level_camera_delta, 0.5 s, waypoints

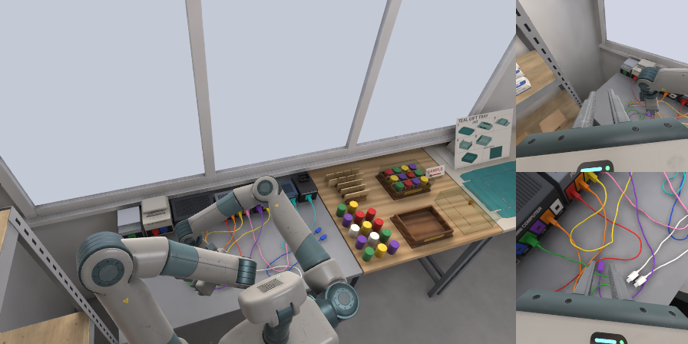R -174 1272 773, 23 94 25, 74 0 -67, 32. L -209 945 510, -75 57 33, 40 0 92, 30. Base. Camera 1348, 2 71 71, 100 -3 0

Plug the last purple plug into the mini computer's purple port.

R500533499500500500496 L500500500500500500500
